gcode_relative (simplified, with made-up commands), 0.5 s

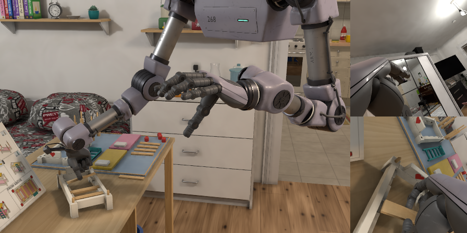R 374 -426 59, -8 32 -94, -50 -84 -24, 8, tips 15 30 108, 22 60 109, 5 44 65, -12 42 58, -27 39 53. L 476 232 478, 80 -27 -54, -56 -1 -83, 96, tips 15 12 123, 26 -105 124, 5 -106 125, -16 -106 122, -40 -102 103. Base. Camera 938 779 679, -62 -73 -28, -76 64 0

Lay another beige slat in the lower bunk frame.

T1 G91 G1 X4.3 Y-0.7 Z-13.2 A-0.7 B-1.9 C0.0 S0.0
